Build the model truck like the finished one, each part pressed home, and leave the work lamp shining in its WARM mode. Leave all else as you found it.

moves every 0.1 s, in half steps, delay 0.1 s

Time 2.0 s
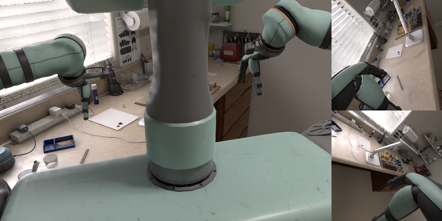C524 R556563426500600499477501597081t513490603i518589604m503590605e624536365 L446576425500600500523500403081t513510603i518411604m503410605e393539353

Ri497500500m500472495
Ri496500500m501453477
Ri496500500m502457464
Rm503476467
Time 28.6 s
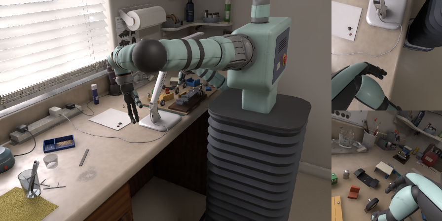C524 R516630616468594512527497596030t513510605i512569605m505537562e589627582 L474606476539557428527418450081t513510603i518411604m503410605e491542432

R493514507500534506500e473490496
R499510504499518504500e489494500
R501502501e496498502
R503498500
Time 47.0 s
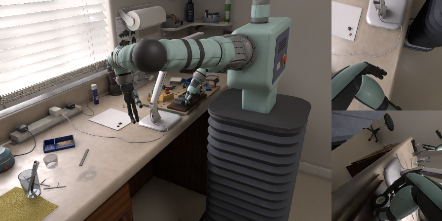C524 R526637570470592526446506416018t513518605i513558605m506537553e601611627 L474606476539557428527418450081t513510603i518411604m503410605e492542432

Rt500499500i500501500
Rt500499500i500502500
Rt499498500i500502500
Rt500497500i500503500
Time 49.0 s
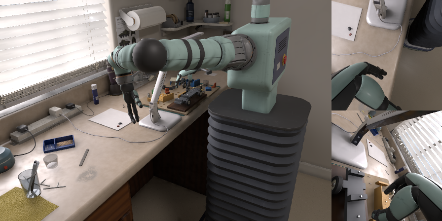C524 R519625590480597513402481490025t513513605i513566606m506536562e608616622 L474606476539557428527418450081t513510603i518411604m503410605e492542432

R490504557487566507500
R491504555487566507500
R493506554487568507500
R495506554489568506500
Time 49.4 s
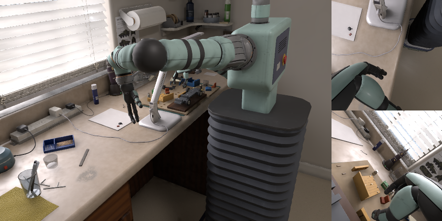C524 R516626603481598511411478540025t513513605i513566606m506536562e607623611 L474606476539557428527418450081t513510603i518411604m503410605e491542432

R500506555489568506500e472516443
R501508554489568506500e470504468
R504508554490568504500e466496489
R508506555492568506500e465494494
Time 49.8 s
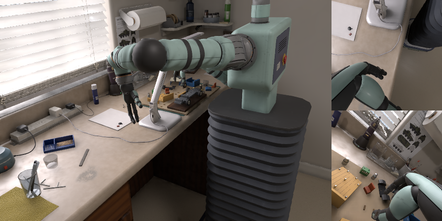C524 R515628615483598510444482581025t513513605i513566606m506536562e601627600 L474606476539557428527418450081t513510603i518411604m503410605e491542432

R511506555490568507500e460498475
R512506554489568506500e454500456
R518504551489570506500e449496449
R522504549490570507500e451490456
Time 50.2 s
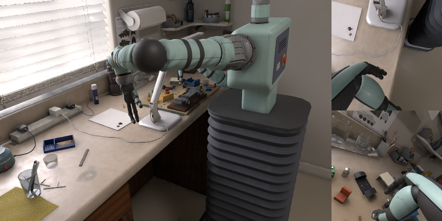C524 R518629627483598510494489599025t513513605i513566606m506536562e593626594 L474606476539557428527418450081t513510603i518411604m503410605e491542432

R528508546490568504500e457486475
R532506545490564504500e463484492
R528506538492554506500e472488501
R522512524494536503500e486494506
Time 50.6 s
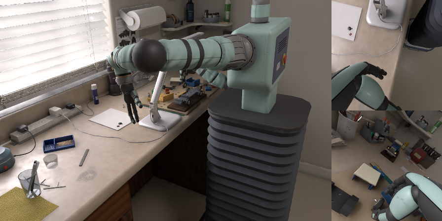C524 R524632638483598510547499589025t513513605i513566606m506536562e582623588 L474606476539557428527418450081t513510603i518411604m503410605e491542432

R513510510499518501500e497498506
R506502503500506500500
hold
R503498500
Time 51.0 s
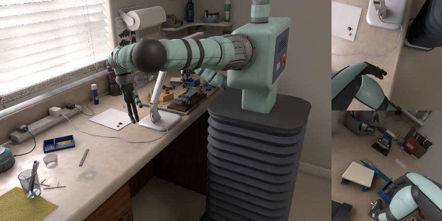C524 R525633640484598510554500584025t513513605i513566606m506536562e582623589 L474606476539557428527418450081t513510603i518411604m503410605e492542431

hold
R504504501
R504516501
R503524500e516504512
R504524499499500501500e516504512
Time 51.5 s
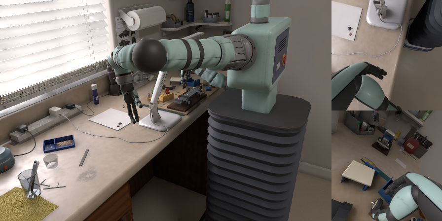C524 R525635640484598510554500584025t513513605i513566606m506536562e583623589 L474606476539557428527418450081t513510603i518411604m503410605e492542432

R504520499
R503512500
R501506501t500506500i500494500
hold
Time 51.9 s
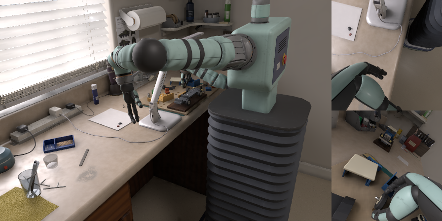C524 R526640639484598510554500584025t513513605i513566606m506536562e586624591 L474606476539557428527418450081t513510603i518411604m503410605e492542432

R503498500i500494500
Rt500503499
Rt500507498i501492498m500500498
Rt500511497i501489497m500500497
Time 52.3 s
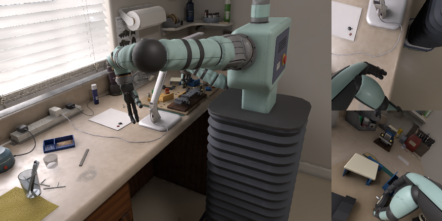C524 R526640639484598510554500584019t513518605i513561606m506536562e586624591 L474606476539557428527418450081t513510603i518411604m503410605e492542432

R501490499500496500500i501489497
R501480496500492500500t501512498m500500497
R497476486501478501500i502489498m500500497
R491478469501456504500
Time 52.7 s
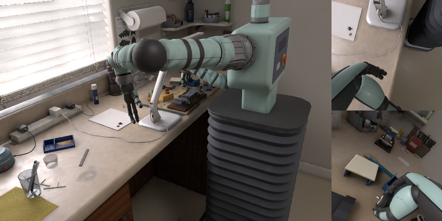C524 R525638638483598509549500587017t513519604i512560605m506536559e587625591 L474606476539557428527418450081t513510603i518411604m503410605e492542432

R486480456501440504500t501511498m500500497e547510537
R483480451501432504500e549504550
R483480448500428503500e545496557
R483480448500428500500m500500498e538488561
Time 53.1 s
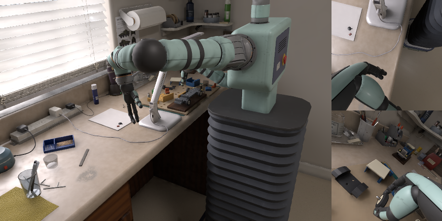C524 R521634628478598502505499600017t513519604i513560605m506536555e597626601 L475606476539557428527418450081t513510603i518411604m503410605e492542432

R483482448500426500500e532480564
R482482447500426500500e527474567
R482484449501426501500m500501499
R483486451500426500500
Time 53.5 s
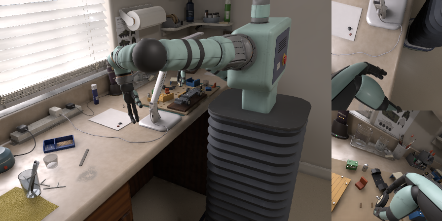C524 R517630616481598492451497587017t513519604i513560605m506536554e603621615 L474606476539557428527418450081t513510603i518411604m503410605e491542432

R485488452500426500500
R485490452501426501500
R486492454501426501500
R486496456501428499500
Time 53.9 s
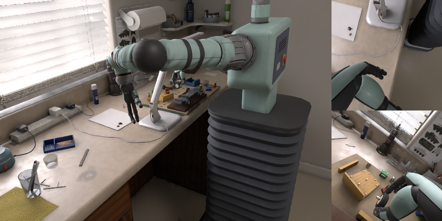C524 R514629606487598485416496554017t513519604i513560605m506537553e605615623 L474606476539557428527418450081t513510603i518411604m503410605e492542432

R486498459501428499500
R488498458500426500500
R488500461499426501500
R489504462500426500500
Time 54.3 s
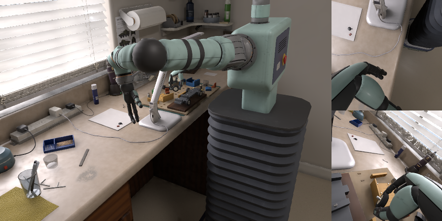C524 R511629595498598483400497494017t513519604i513560605m506537553e600606631 L474606476539557428527418450081t513510603i518411604m503410605e492542432

R491508463500426500500e455480504
R489510465499428499500e448486494
R491510466500430497500e442486488
R492512468500432497500e439484483
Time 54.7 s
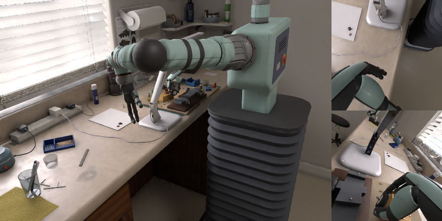C524 R509632588507598484415498448017t513519604i513560605m506537553e592603632 L474606476539557428527418450081t513510603i518411604m503410605e492542432

R495514476500446497500e449488481
R500514486500464497500
R501510493500480500500t502511498
R501502499500492500500
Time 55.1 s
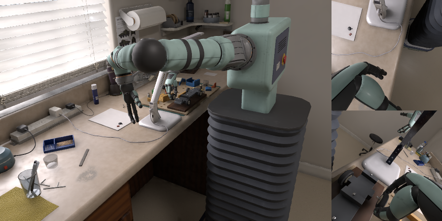C524 R507635583516598489443500418017t513519604i513560605m506537553e581601628 L474606476539557428527418450081t513510603i518411604m503410605e492542431

hold
hold
hold
R506504500497502503500
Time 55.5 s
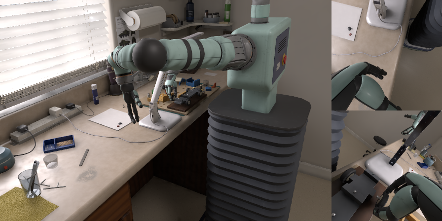C524 R507636583516598489446500416018t514519605i513560605m506537553e580601627 L474606476539557428527418450081t513510603i518411604m503410605e492542431

R507508498494502506500
R508504497
R510500496497500503500
R510498496
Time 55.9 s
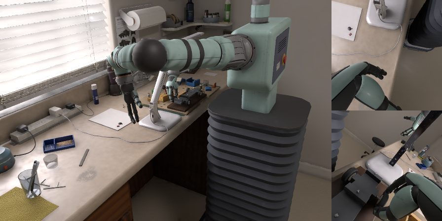C524 R508638582514598487445496416018t514519605i513560605m506537553e583603627 L474606476539557428527418450081t513510603i518411604m503410605e492542431

R510496496
R510496496
R508498497
R507498498
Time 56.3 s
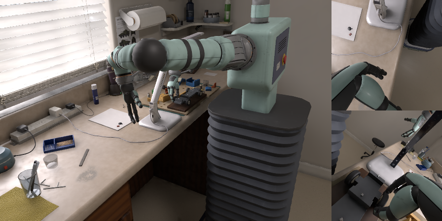C524 R510637581513598486445495416018t514519605i513560605m506537553e584604627 L474606476539557428527418450081t513510603i518411604m503410605e492542431

hold
hold
Rt501508498i500492498
Rt500503500i500497500
Rt500499500i500501500
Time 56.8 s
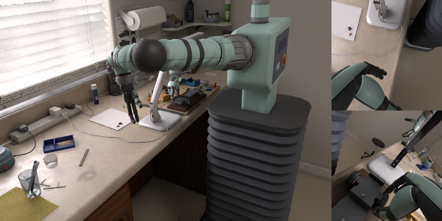C524 R510637581513598486445495416018t514519604i513560605m506537553e584604627 L474606476539557428527418450081t513510603i518411604m503410605e492542431

Rt500499500i501501500
Rt500498500i500502500
Rt500498500i500502500
Rt500496500i500504500
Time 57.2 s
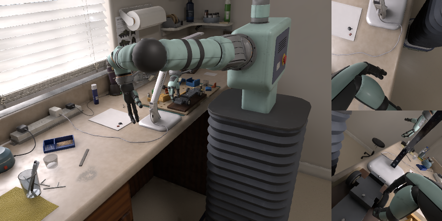C524 R510637581513598486445495416021t514517605i513562606m506537553e584604627 L474606476539557428527418450081t513510603i518411604m503410605e492542431

Ri500503500m500500502
Rm500500505
hold
R503494500m500500505
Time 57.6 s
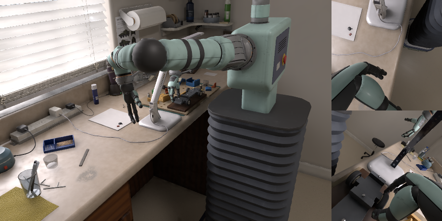C524 R510637581513598486445495416026t513513605i513565606m506537555e584604627 L474606476539557428527418450081t513510603i518411604m503410605e492542431

R503482500t499500500m500500505
R503468500
R503460500
R501460501
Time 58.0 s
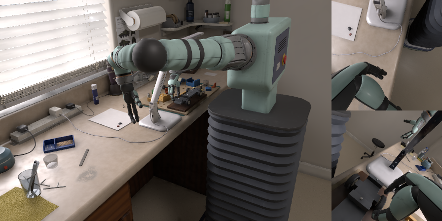C524 R510634580513598486445495416026t513513605i513565606m506537561e584602629 L474606476539557428527418450081t513510603i518411604m503410605e492542431

R503474503
hold
hold
hold
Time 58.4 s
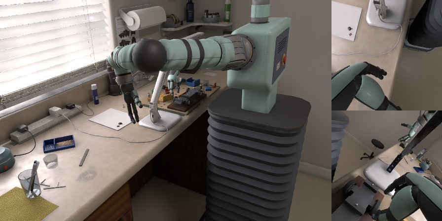C524 R510629581513598486445495416026t513513605i513565606m506537562e583600630 L474606476539557428527418450081t513510603i518411604m503410605e492542431

Rt500499500i500503500m500500501
Rt500489500i500514498m499503510
Rt500472497i502530493m498522530
Rt499463489i504536487m498555532
R503498500t500467485i505531486m499567518
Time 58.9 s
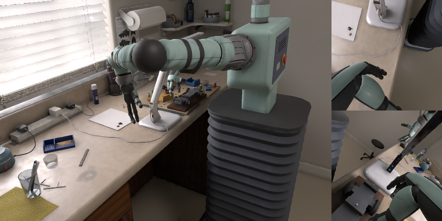C524 R510629581513598486445495416059t512495604i514586602m504547584e583600630 L474606476539557428527418450081t513510603i518411604m503410605e492542431

Rt500480487m500549501
Rt501491492m500526493
Ri500502498m500510495
Rt500499498
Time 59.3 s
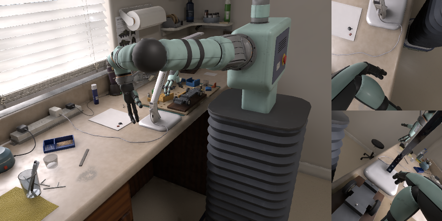C524 R510629581513598486445495416081t513469590i518610590m503608592e583600630 L474606476539557428527418450081t513510603i518411604m503410605e492542431

R504494499500506500500t500505504i500492506m500494505
R508492497499516501500t500510508i500488509m500489509
R514492494499532504500t500511508i500488509m500488509
R521494490497548506500t500509506i500489507m500489507e552530500
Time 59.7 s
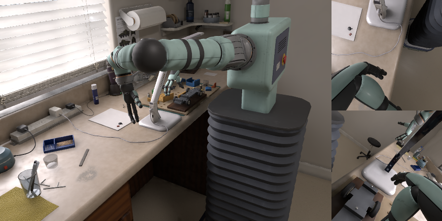C524 R511628580511598485438495422081t513475595i518602596m503602598e585600631 L474606476539557428527418450081t513510603i518411604m503410605e492542431

R525496488497560509500i500495503m500494503e563540492
R527498490499566510500t500504502i500495502m500496502e565544482
R524500490500568511500t500504502i500498501e557548469
R521504490502568510500i500497502m500498501e546554452
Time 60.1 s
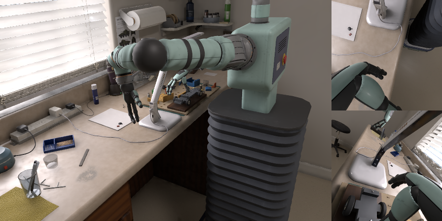C524 R516628577494598482407488464081t513484600i518593601m503594603e601611627 L475606476539557428527418450081t513510603i518411604m503410605e492542431

R518506490507568507500t500512504i500486505m500492502e530558434
R515508493510570504500t500497498i500500501m500500501e512558418
R508510494510570496500t500505501i500498500m500499500e494556403
R504512496510568487500t500497499i500506497m500504499
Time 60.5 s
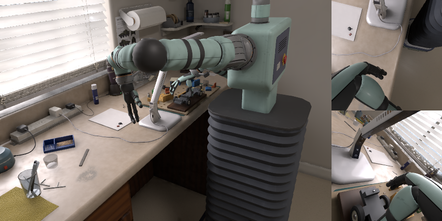C524 R518630576486599493402487515081t513487601i518589604m503591604e604623610 L475606476539557428527418450081t513510603i518411604m503410605e491542432

R500512497510562481500t500499500e461532393
R497512497507552479500e454516412
R497514497504536482500i500502500e465508438
R499522499501518490500e487502473
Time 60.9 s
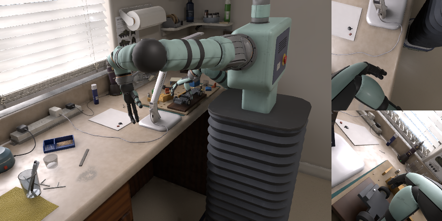C524 R518633575497600500413497550081t513487601i518592602m503593603e598628594 L474606476539557428527418450081t513510603i518411604m503410605e491542432

R503522500501506496500t500503502i500497502m500495502e500500497
R504512501t500509503i500491503m500489502
R504504501500500500500t500510503i500487503m500488502
Rt500510502i500499500m500489500
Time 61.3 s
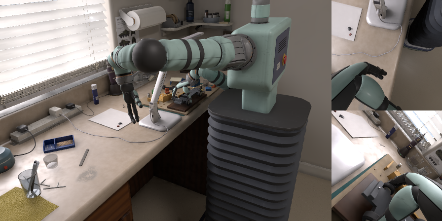C524 R518637575500600500416500554081t513492603i518587604m503585605e597628591 L475606476539557428527418450081t513510603i518411604m503410605e491542432

Rt500501500i500501500m500499500
Rt500516503i499491503m500494501
Rt501535501i499476504m500487501
Rt502549496i499466502m500481500
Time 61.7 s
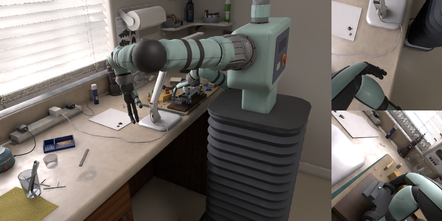C524 R518637575500600501416499554081t513493604i518588604m503585605e597628591 L474606476539557428527418450081t513510603i518411604m503410605e491542432

R501500501t503548495
Rt503553494i499464500m501475497
Rt501527501i499483502m501487499
R501500501t500499500i500501500m500501500
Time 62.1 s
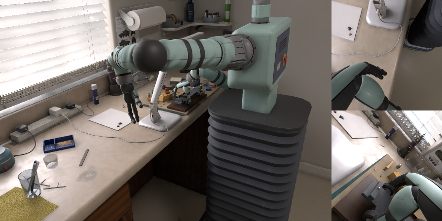C524 R518637575499600501416499554075t512496605i518583605m503583606e597628591 L475606476539557428527418450081t513510603i518411604m503410605e491542432

Ri500502500m500502500
Rt500499500i500502500m500502500
R503488500i500501500m500502500
R501470499t500499500m500503500
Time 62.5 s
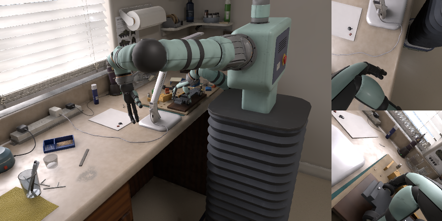C524 R518637575500600500416500554081t512492604i518589604m503585606e597628591 L474606476539557428527418450081t513510603i518411604m503410605e491542432

R507458507500496503500t500494497i500505497m500508497
R519456521503492506500t500493497i500505497m500506498
R538468542506490506500t500496498i500504498e528500538
R554488563503490503500e552498561
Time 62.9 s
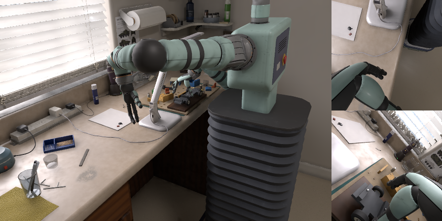C524 R522628580497600502413496550081t512485601i518589604m503592604e599629592 L474606476539557428527418450081t513510603i518411604m503410605e491542432

R558502578500496497500i500503498m500501500e565496557
R558506587498506493500e560496541
R550512581498510493500
R534518566497510497500
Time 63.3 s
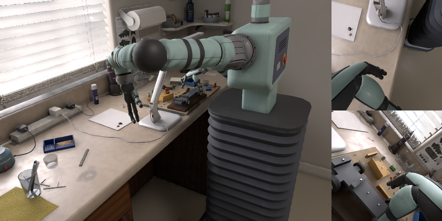C524 R534630598500600501414499551081t512486601i518589604m503593604e613627603 L475606477539557428527418450081t513510603i518411604m503410605e491543432

R519524543
R509532517500504500500
R504528501t500511503i500493501m500494501
R503516497t500514503i500488501m500488501
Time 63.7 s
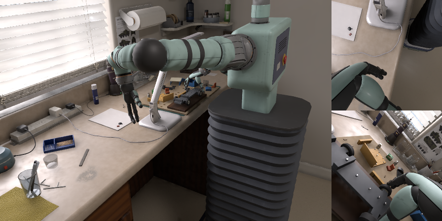C524 R536636603500600500416500554081t512488602i518588604m503592604e620626607 L474606476539557428527418450081t513510603i518411604m503410605e491542432

Rt500510502i500499500m500488501
R503504500t500488495m500493501
Rt500491497i500495502m500497501
Rt501509501i500483503m500493501
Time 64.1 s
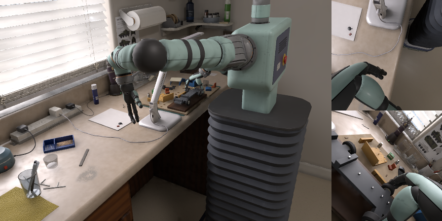C524 R536637603500600500416500554081t512487602i518588604m503584605e621626607 L474606476539557428527418450081t513510603i518411604m503410605e491543432

Rt502532505i499472502m500486500
Rt503545502i499465499m500483499
Rt503542501m501483498
Rt502544498i499465495m501479497
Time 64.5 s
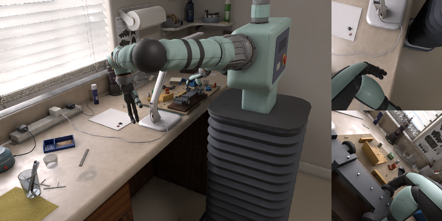C524 R536637603500600500416500554075t513492603i518579606m503579606e621626607 L474606476539557428527418450081t513510603i518411604m503410605e491542432

Rt500522502i499482500m500489499
R501498501t499500500i500501500m499500500
R503496500t498500499m500502500
Rt500499499i500502501m500502500
R501488501t498499498i500501500m500502500
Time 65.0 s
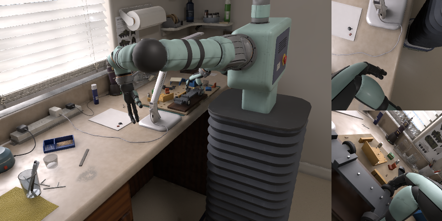C524 R536637603500600500416500554079t512490603i518582606m503581605e621626607 L474606476539557428527418450081t513510603i518411604m503410605e491543432

R503472500t499498499i500501500m500502500
R503460500t500496498i500501500m500503500
R501456499t500497499i500503499m500504500e471504489
R503466500t501497499i500507497m500509499
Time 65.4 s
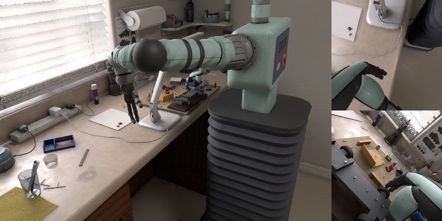C524 R536632603500600500416500554081t511487601i518584606m503583605e618627605 L475606476539557428527418450081t513510603i518411604m503410605e491542432

Rt501499500i500507497m500509498
R501496501t501500501
Rt501502502i500506497
hold
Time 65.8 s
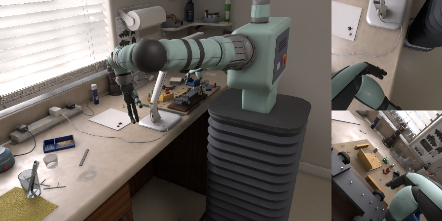C524 R536628603500600500416500554081t512485601i518588605m503593604e615627604 L474606476539557428527418450081t513510603i518411604m503410605e491542432

Rm500499500
Ri499503498m500486500
Rt500502501i497502499m501460491
Rt500502501i496501499m502449471
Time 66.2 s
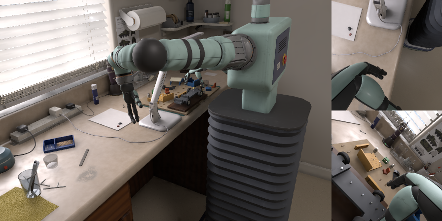C524 R536628603500600500416500554081t513487602i517589604m503589604e615627604 L474606476539557428527418450081t513510603i518411604m503410605e491542432

Rt500503501m502462463
Rt500502501m502482471
Ri499502499
Rm500498494
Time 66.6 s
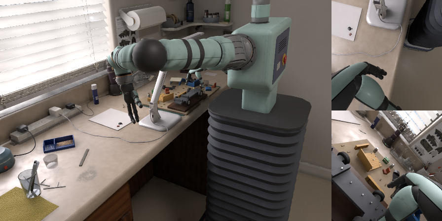C524 R536628603500600500416500554061t513489603i514586605m505538569e615627604 L474606476539557428527418450081t513510603i518411604m503410605e491542432

Rm500500496
Ri500499500
R501490501500498500500t500506501i500494500m500500499
R500482503501494501500t500511501i500489500
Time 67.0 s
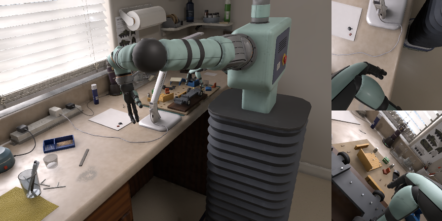C524 R536628603500600500416500554058t513490603i513584606m505537562e614627604 L474606476539557428527418450081t513510603i518411604m503410605e491542432

R489486512504480501500t500512501
R476498525506460503500t500513500i500492499
R465508536506446503500t500505500
R458508543507436504500t500505500
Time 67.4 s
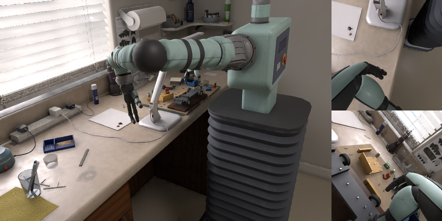C524 R533626606499600503408498540040t513503605i513573605m505537562e614623612 L474606476539557428527418450081t513510603i518411604m503410605e491542432

R454508548507432507500t500504500i500495500
R453508549507432507500t500513499i500487499m500500498e493460551
R452508550506432506500t500499500i500500501m499500500e477464541
R450508549506432506500t500498500m500500501e463464536
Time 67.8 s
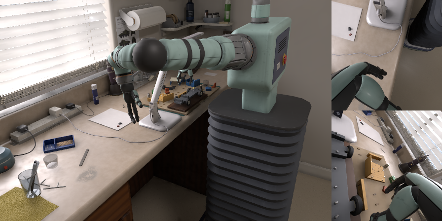C524 R521629617493600507402494484026t513512604i513563605m505537562e613611629 L475606477539557428527418450081t513510603i518411604m503410605e491542432

R449508551507432504500m500500501e447464529
R449508551507432504500i500503500e433466521
R449508551507432504500e420466512
R450510549510432504500
